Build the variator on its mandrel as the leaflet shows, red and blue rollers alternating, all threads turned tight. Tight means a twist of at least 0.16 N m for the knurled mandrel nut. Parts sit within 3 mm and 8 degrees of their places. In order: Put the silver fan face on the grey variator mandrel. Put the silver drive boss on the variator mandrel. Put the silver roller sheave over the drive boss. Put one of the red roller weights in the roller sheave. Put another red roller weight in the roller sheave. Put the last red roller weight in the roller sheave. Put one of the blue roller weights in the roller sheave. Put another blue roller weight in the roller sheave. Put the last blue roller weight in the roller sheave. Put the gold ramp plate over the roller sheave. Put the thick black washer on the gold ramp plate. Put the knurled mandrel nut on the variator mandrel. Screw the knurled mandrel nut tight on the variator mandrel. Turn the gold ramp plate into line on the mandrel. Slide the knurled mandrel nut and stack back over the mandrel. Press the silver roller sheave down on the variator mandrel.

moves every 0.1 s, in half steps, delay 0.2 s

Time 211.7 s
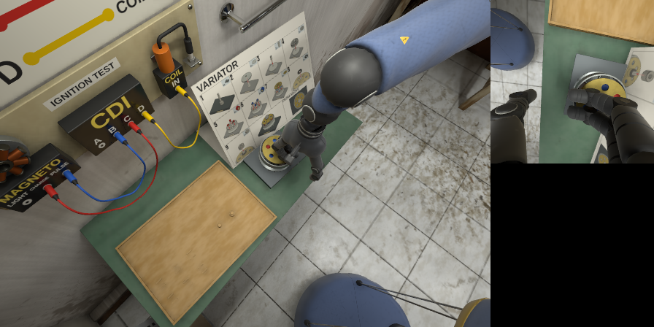C567 R543666323500600500423500563052t500427680i515501657m485501657e638544359

Rt500503500
Rm500500501
hold
hold
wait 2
Rt500501499
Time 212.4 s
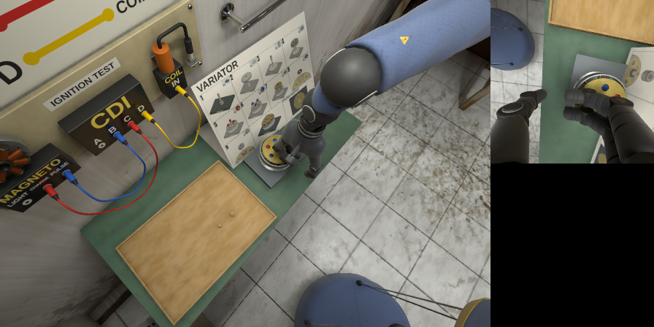C567 R543666323500600500423500563033t500441683i515497654m485496655e638544359

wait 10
Rt500501500
hold
hold
hold
hold
hold
hold
hold
hold
hold
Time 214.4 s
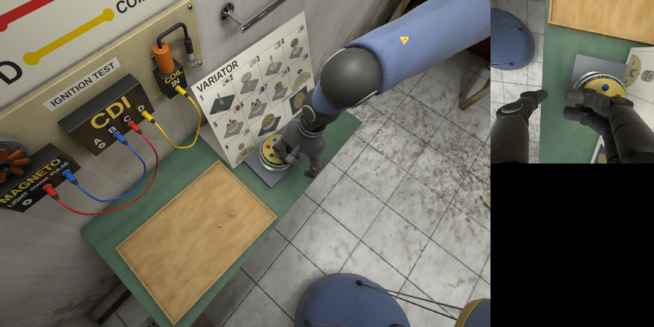C567 R543666323500600500423500563031t500443682i515497654m485496655e638544359

hold
hold
hold
hold
hold
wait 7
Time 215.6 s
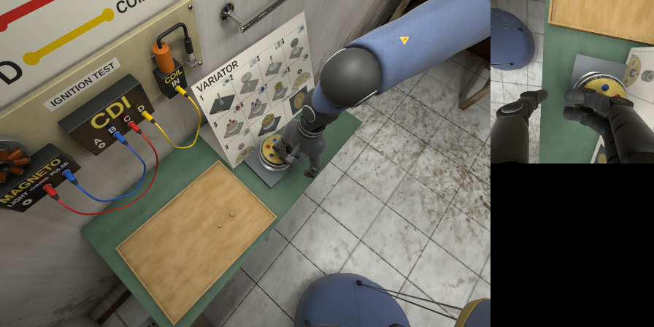C567 R543666323500600500423500563031t500443682i515497654m485496655e638544359

hold
hold
hold
hold
hold
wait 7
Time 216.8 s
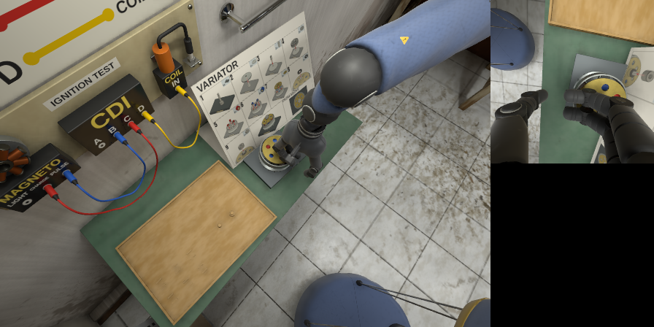C567 R543666323500600500423500563031t500443682i515497654m485496655e638544359

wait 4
R500476496
R498456498
R492440506e505468490
R481434519
R466444534
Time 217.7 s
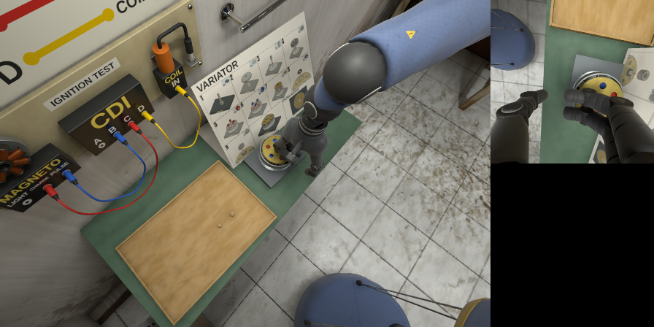C567 R543662323500600500423500563031t500443682i515497654m485496655e639542358

R457462547
R462476540
R475486523
R490492507502500500500
R498494500
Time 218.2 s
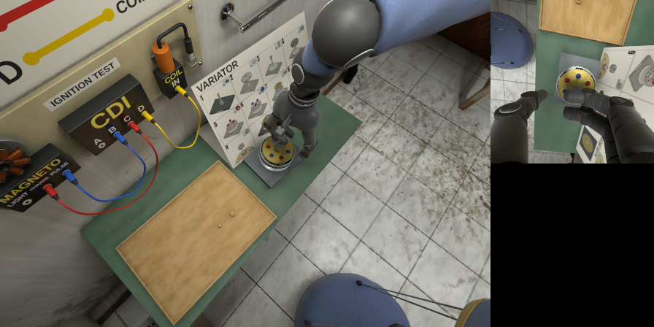C567 R534650332500600499423501563031t500443682i515497654m485496655e636536356

Re498496498
hold
hold
hold
hold
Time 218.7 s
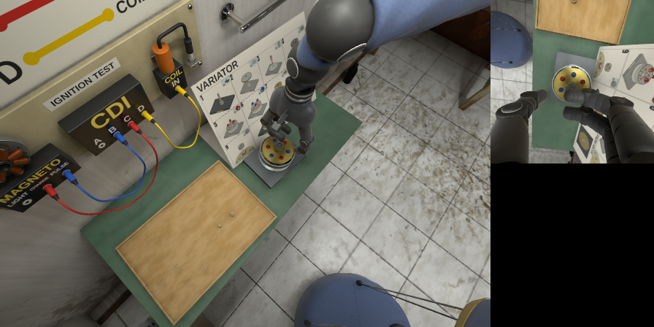C567 R533649334500600500423500563031t500443682i515497654m485496655e635535355

hold
hold
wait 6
Rt500471495i500521507m500521506
Rt500480495i500535506m500535505
Rt500486495
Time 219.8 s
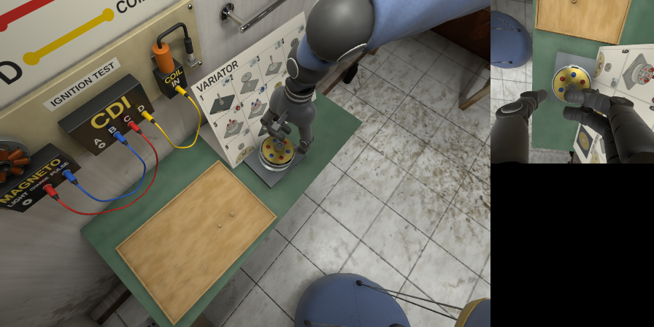C567 R533649334500600500423500563031t500443682i515497654m485496655e635535355

hold
Rt500503499
Rt500504500
hold
Rt500505500
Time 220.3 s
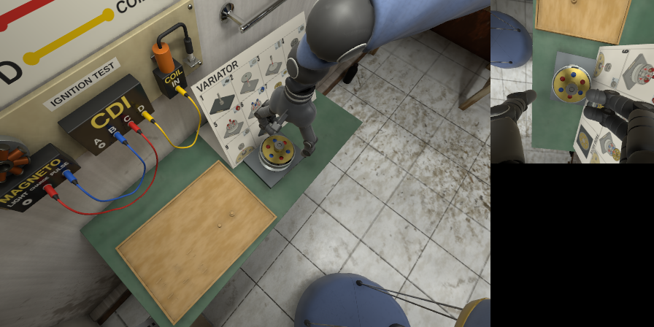C567 R533649334500600500423500563084t500424677i515531660m485531660e635535355

Rt500508500
Rt500509500
Rt500508500
Rt500506500
hold
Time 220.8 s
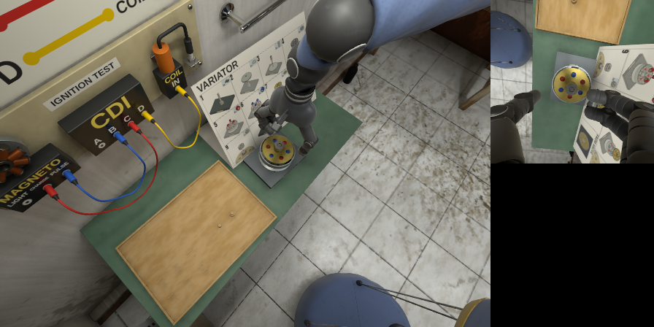C567 R533649334500600500423500563075t500434677i515532660m485531660e635535355

hold
Rt500499500
Rt500497500
Rt500497500
Rt500489501i500498500m500499500
Rt500498501i500494498m500495498
Rt500510502i500491497m500491497
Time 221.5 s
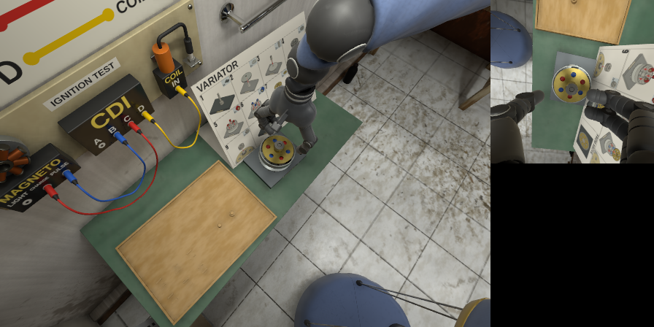C567 R533649334500600500423500563072t500437677i515532660m485531660e635535355

Rt500519501i500490496m500490496
Rt500516500
Rt500510500m500496499
Rt500506499i500499500m500499500
hold
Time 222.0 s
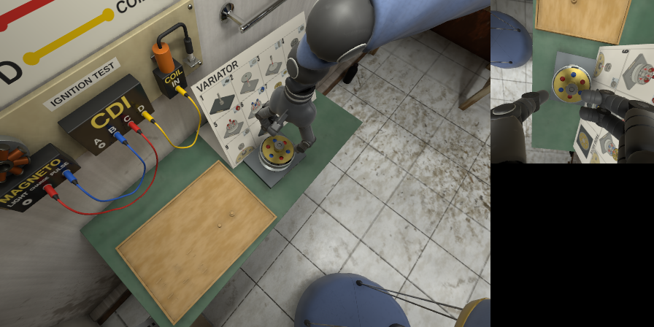C567 R533649334500600500423500563051t500448679i515521657m485521656e635535355

hold
Rt500499500
Rt500499500
hold
hold
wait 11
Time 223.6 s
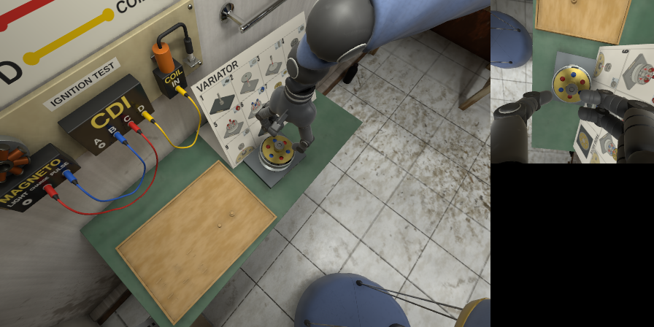C567 R533649334500600500423500563045t500453678i515520656m485520656e635535355

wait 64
Rt500494502i500505506m500505506
Rt500481503i500531521m500531521
Rt500462500i500560522m500560522
Ri500561513m500561513
Rt500477496
Rt500488497
Ri500506499m500506499
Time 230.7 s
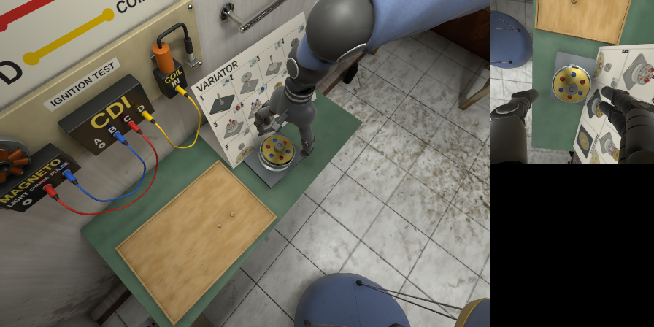C567 R533649334500600500423500563131t500420680i515573681m485573680e635535355

hold
Rt500500499i500500499m500499500
R502500496t500510500i500490500m500489500
R502506496t500512500i500488500m500488500
R500510496t500512500i500489500m500489500
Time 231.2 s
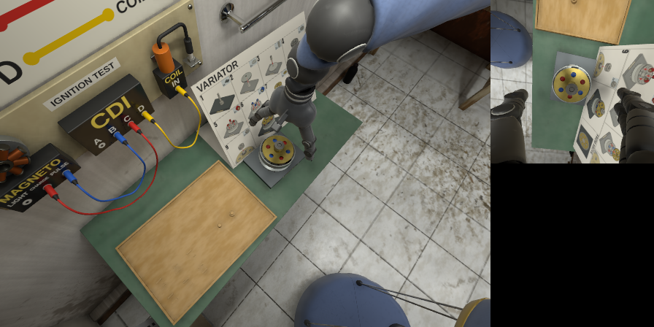C567 R533649334500600500423500563152t500408677i515591678m485590678e635535355

R500512496502500502500t500509500i500489500m500489500
R502512496t500507500i500489500m500489500
R502510496t500505500i500489500m500489500
R500508498t500505500i500489500m500489500
R500506498t500506500i500489500m500489500
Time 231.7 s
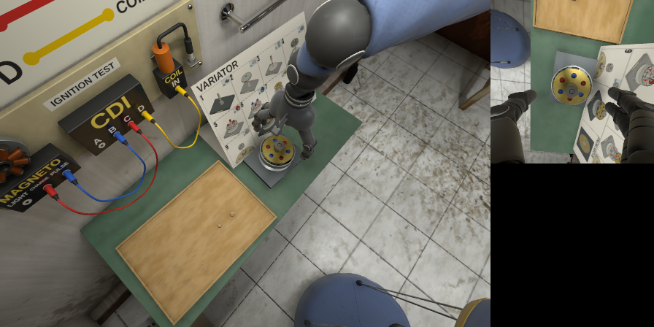C567 R533652333500600501423499563124t500425677i515572678m485571678e635537355

Rt500508500i500489500m500489500
R502498496t500509500i500489500m500489500
Rt500509500i500489500m500489500
Rt500509499i500488496m500488495
Rt500509500i500488491m500488490
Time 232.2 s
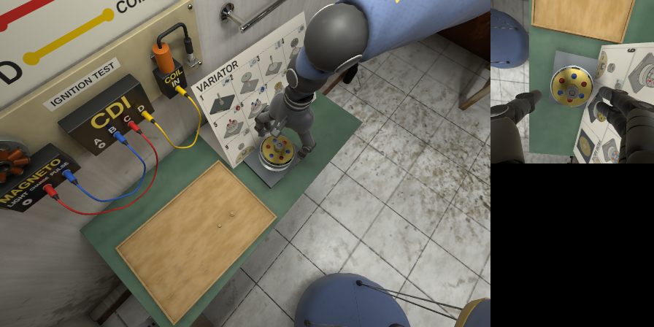C567 R533654333499600501423499563098t500435677i515556678m485555678e635538356

Rt500509500i500490489m500493493
Rt500509499m500496492
Rt500511492
Rt500511488i500500498
Rt500505500i500498499m500497499
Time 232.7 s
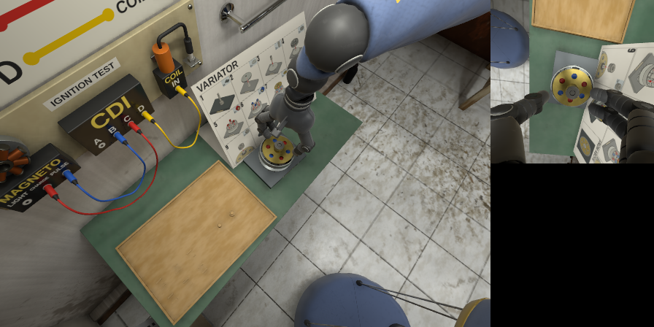C567 R533654333499600501423499563068t500449677i515538668m485540669e635538356

Rt500507503i500494498m500494498
R500500498t500500501i500496494m500495494
R500506498t500503489i500497494
R500512498t500502488i500499496m500499496
R500516498t500503490
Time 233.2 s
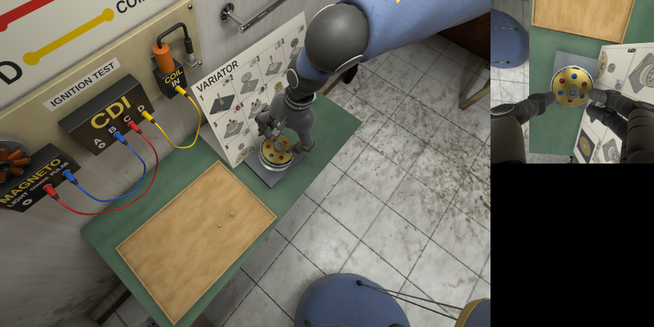C567 R533654333499600501423499563050t500461672i515534664m485534664e635538356

R500516498498500498500t500503495
R500512498
R500506498t500500503i500498500m500498500
R500500496t500498502i500499500m500500501
R500498496t500501500m500499500
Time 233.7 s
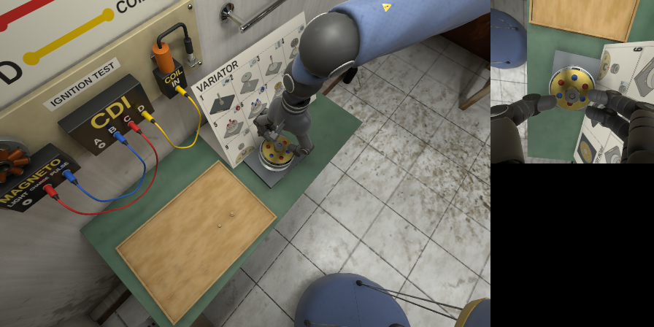C567 R533659334500600500423500563046t500465658i515533660m485533660e634541357

Rt500504497i500498499m500498499
Rt500502498i500501500m500501500
Ri500501500m500501500
hold
hold
R502512498e496506500
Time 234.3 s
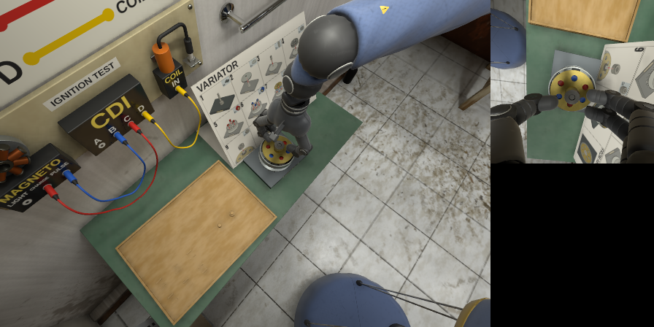C567 R533659333500600500423500563044t500466658i515532660m485532660e634541357

R502528498
R500532498
R500524498
R502512496
R502502496
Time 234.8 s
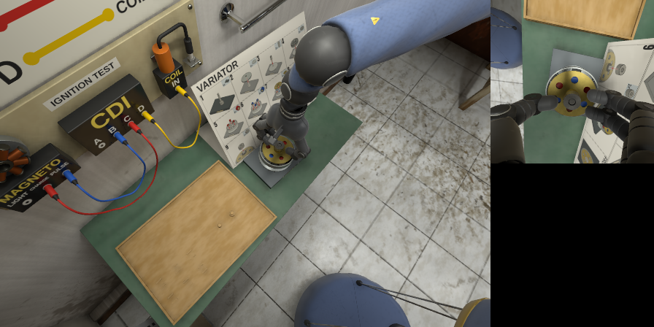C567 R533665334500600500423500563044t500466658i515532660m485532660e633543357

hold
hold
R500498498
R500504498
R500508498
R500508498
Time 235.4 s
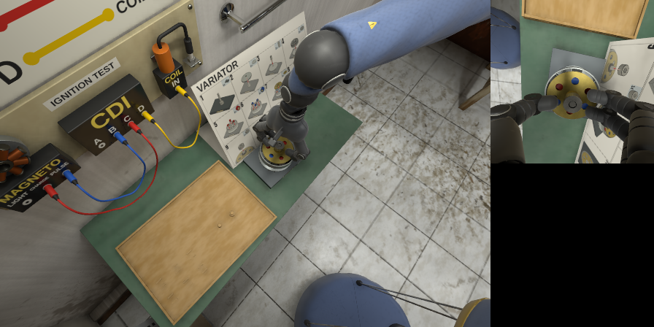C567 R533666333500600500423500563044t500466658i515532660m485532660e632545357

R500506498
R500508496
R500506496
hold
R500498498
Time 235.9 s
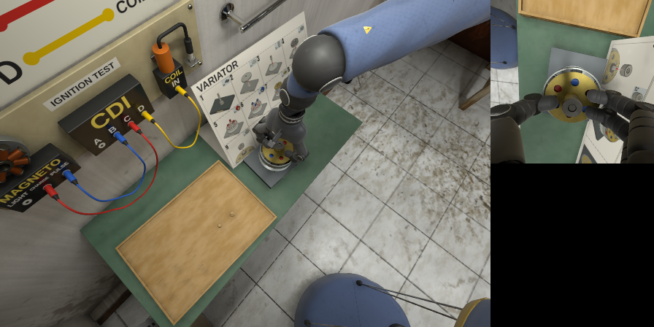C567 R533669333500600500423500563044t500466658i515532660m485532660e632546358

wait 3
Rm500500501
hold
R502498496i500501501
Ri500500501
R500500498500496500500t500500501
R500502498500490500500
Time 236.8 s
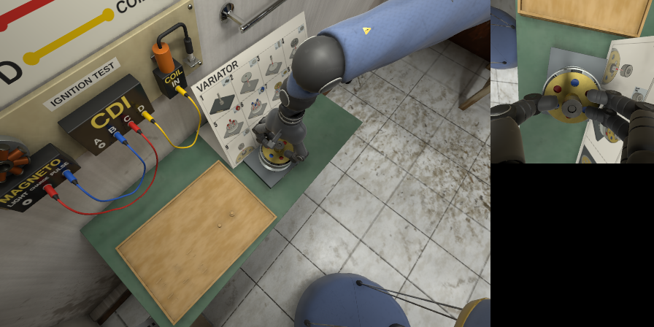C567 R533669333500600500423500563044t500466658i515533660m485532660e632546358

R502502498500482500500
R502502498500474500500
R500500496500468500500m500501500
R500502496500466500500
R500502498500468500500i500501500
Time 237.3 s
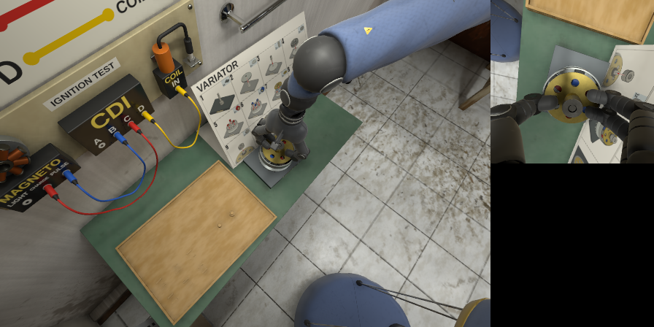C567 R533669334500600500415500553044t500466659i515532660m485532660e632546358

R500500498502468500500m500501501
R502500498502468500500
R502500498500472500500m500501501
R500500498500480500500
R500502498500486500500
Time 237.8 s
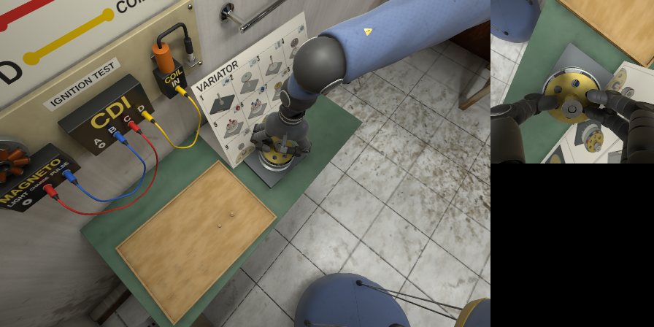C567 R533669333500600500403500525044t500466659i515533660m485532660e632545357

R500502498500492500500
hold
hold
R500494498t500502500m500499500
R500490498502500498500t500506498i500496499m500496499
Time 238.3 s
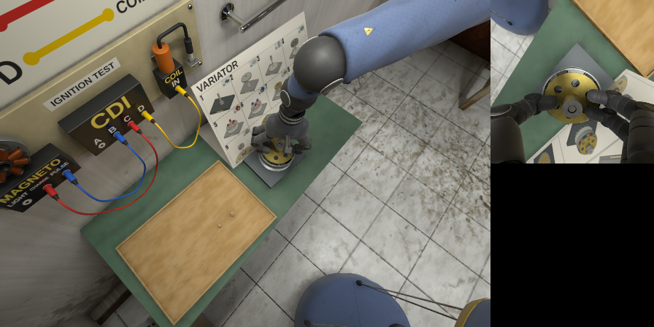C567 R533669333500600500401500514044t500466659i515533660m485532660e632545357

R502486498t500510496i500492497m500492497
R502484498t500511496i500490497m500491497
R502486498t500498501i500500501m500500501
Rt500495503i500502502
Rt500494503
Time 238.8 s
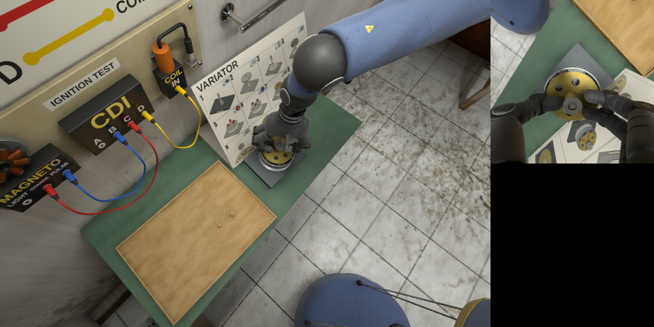C567 R534667334501600501401501514029t500475656i515526658m485526658e632543357

Rt500498501m500501501
R500496498
R500494496
R500492496
hold
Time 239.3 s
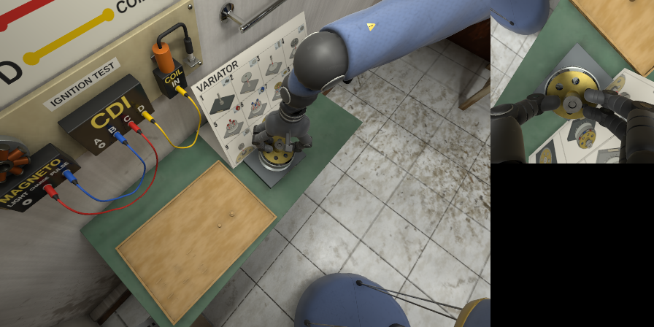C567 R533666334501600500401501514036t500470659i515528660m485529660e632543357

hold
hold
Rt500506500i500496500m500495500
R500496496500500502500
Ri500495500m500495500
Rt500498500i500496500m500495500
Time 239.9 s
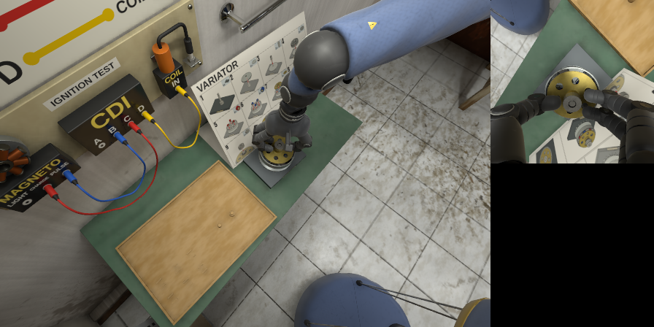C567 R533666333501600500401500514031t500473659i515526660m485526660e632543357

R500498498i500496501m500495500
Ri500496501m500495500
Ri500495500m500495500
Ri500495500m500499500
Ri500495500
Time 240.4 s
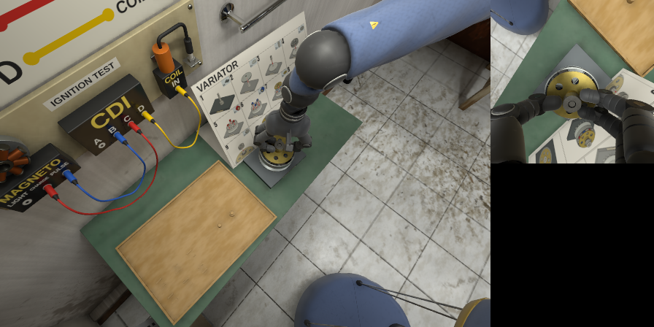C567 R533666333500600500401500514025t500472659i515520661m485519660e632543357

Rt500502500i500499500m500499500
Rt500506498i500497498m500495498
Rt500511496i500494496m500492496
Rt500514494i500490494m500488494
Ri500489494
Rt500513494i500488494m500487494
hold
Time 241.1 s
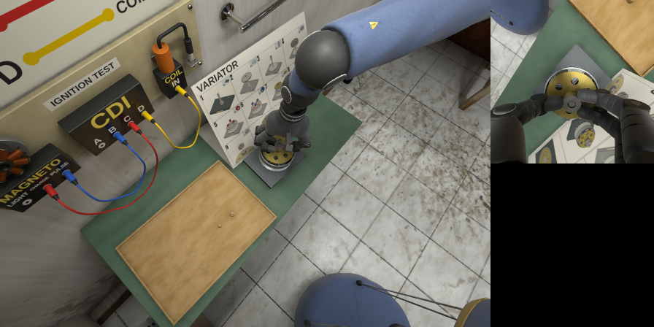C567 R533666333500600500401500514020t500476658i515517660m485519660e632543357

hold
R502496496
R506496494
R507496490
R511498487
R513498483
R502496496500500500500
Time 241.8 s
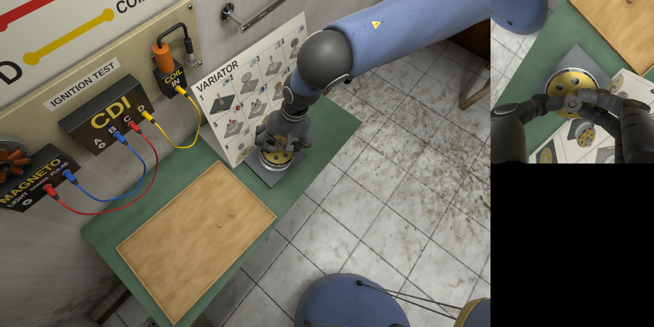C567 R534666333499600501401499514020t500477658i515518661m485520661e633543357

hold
R500496498500500498500
hold
R500496498
hold
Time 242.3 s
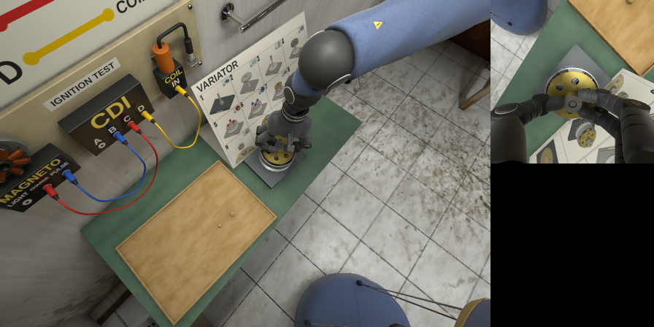C567 R534666333499600501401499515019t500477658i515518661m485520661e634544357

hold
R502498496500498498500
R504498494
R508498492
R509498489
R511498485
R513498483
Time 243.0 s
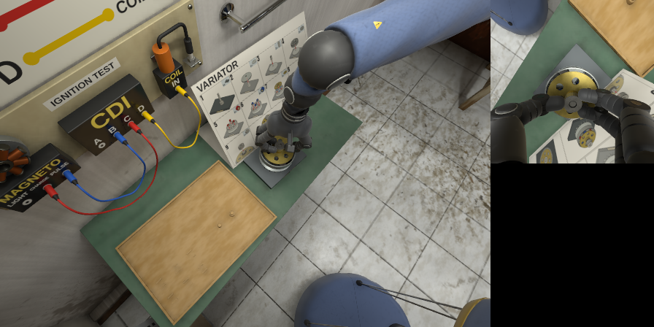C567 R534666333499600500401499514020t500477658i515519661m485520661e634543357

R513498481
R513498481
R511498485
hold
hold
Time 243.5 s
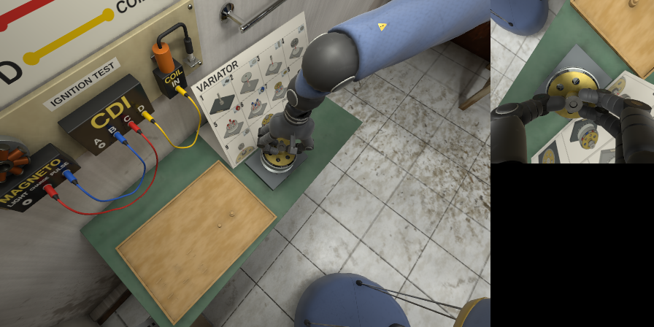C567 R535666331499600501401499514020t500478658i515519661m485521661e635543358

hold
R511498483
R517498479
R519498477
R519498477
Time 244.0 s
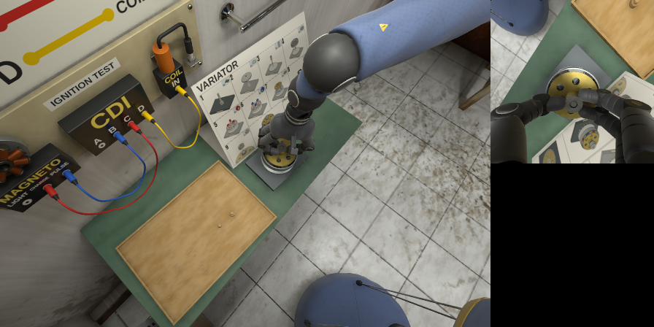C567 R536666331499600500401499514020t500478658i515519661m485521661e635544358

R517498477
R519498477
R519498477e502498500
R519498477
R519498477
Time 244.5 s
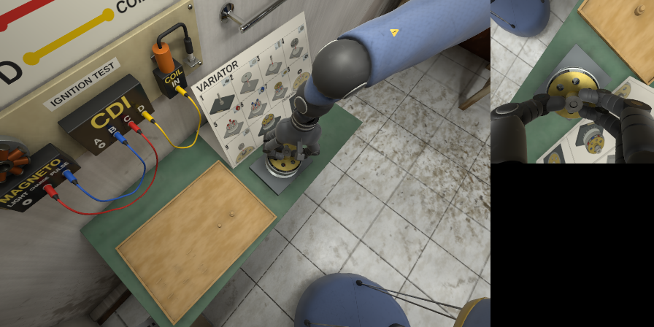C567 R539666327499600500401499514020t500478658i515519661m485521661e637544358

R519498477
R517498479
R517498479
R515498479
R513498481
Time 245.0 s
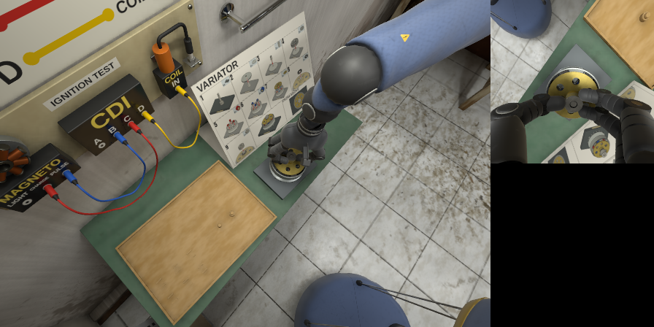C567 R542666324499600500401499514020t500478658i515519661m485521661e639543359

R507498488
R504498492
R504498494
R502498496
hold
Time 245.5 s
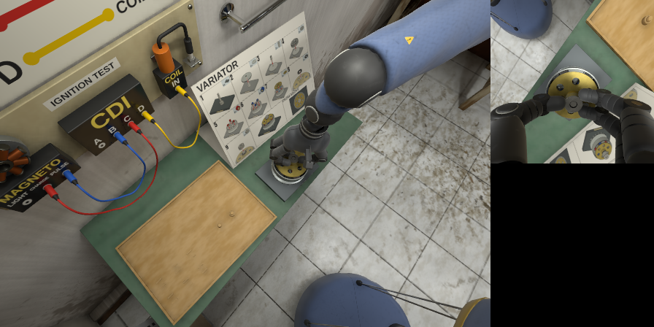C567 R543666323499600500401499514019t500478658i515519661m485521661e639543359

hold
R500498498500500496500t500508495i500490495m500489495
R498498500t500503499i500496499m500496499
R498498500500498496500t500499500i500501500m500501500
Rt500499499i500503500m500503500
R500500498500494498500t500498499i500504500m500505500
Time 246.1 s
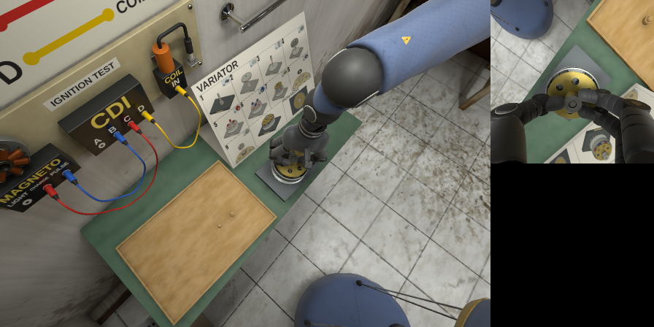C567 R543666323500600500401500514020t500477658i515518661m485520661e638543358

R500498498500486500500t500497500i500505500m500505500
R500496498500468500500t500494501i500508499m500506499e500494498
R500496498500448500500i500506499m500503499
R500496496502426500500t500499500i500503499e496486494
R500498498502412500500
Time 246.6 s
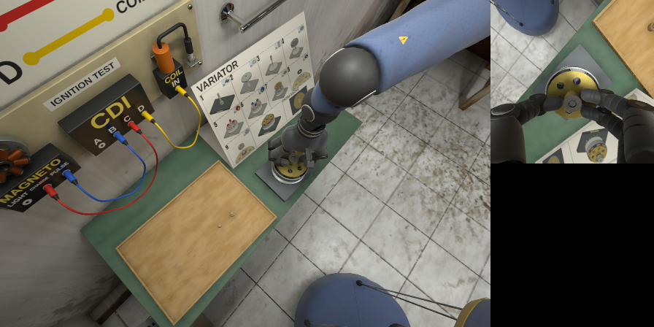C567 R543666323501600500400501501030t500472659i515524661m485526661e637543358

R500498498500406500500e496484492
R500498498500404500500
R500496496502404500500e496482492
R500496496502404500500
R500496498500404500500e498484492
